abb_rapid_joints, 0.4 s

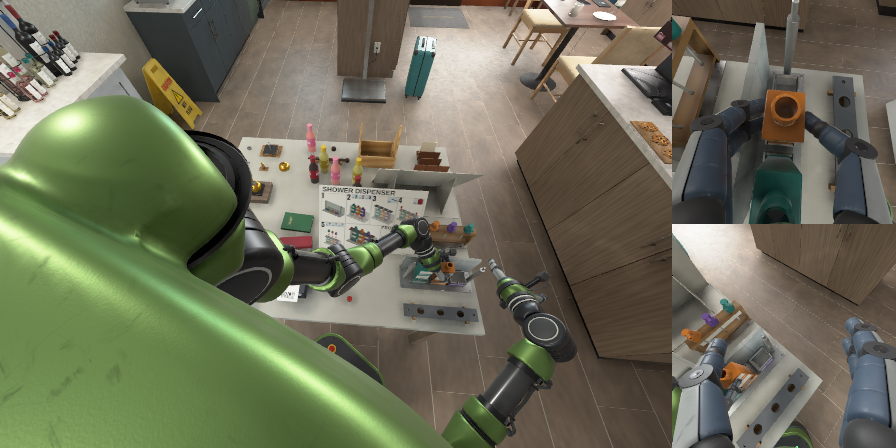R joints 5 -6 114 43 -64 70, 596 -204 307, 76 -11 -64, -14 -99 -1, 126, tips 0 -75 146, 12 74 147, -12 74 147. L joints -13 21 53 56 -81 20, 601 -52 133, 43 -54 -73, -79 -61 -2, 33, tips 0 26 144, 12 -25 146, -12 -25 146. Torso joints 818. Base. Camera 85 43 1008, 39 34 -86, 65 -76 0
T_ROB_R: MoveAbsJ [5.0,-6.1,113.8,43.0,-63.7,70.4], vmax, fine, tool0;
T_ROB_R: g_MoveTo 126.1;
T_ROB_R: Set_thumb [0.0,-74.9,145.6];
T_ROB_R: Set_index [11.5,73.6,146.7];
T_ROB_R: Set_middle [-11.5,73.6,146.7];
T_ROB_L: MoveAbsJ [-12.8,21.4,53.2,56.4,-81.3,20.4], vmax, fine, tool0;
T_ROB_L: g_MoveTo 33.5;
T_ROB_L: Set_thumb [0.0,25.6,143.9];
T_ROB_L: Set_index [11.5,-25.0,145.9];
T_ROB_L: Set_middle [-11.5,-24.9,146.1];
Set_torso [817.7];
Set_base [0.0,0.0,0.0];

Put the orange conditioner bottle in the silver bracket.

T_ROB_R: MoveAbsJ [5.0,-6.3,114.1,43.0,-63.7,70.4], vmax, fine, tool0;
T_ROB_L: MoveAbsJ [-12.8,21.1,53.6,56.3,-81.4,20.6], vmax, fine, tool0;
T_ROB_L: g_MoveTo 41.1;
T_ROB_L: Set_thumb [0.0,29.8,144.3];
T_ROB_L: Set_index [11.5,-28.0,146.2];
T_ROB_L: Set_middle [-11.5,-27.9,146.4];
Set_base [-0.1,0.2,0.0];
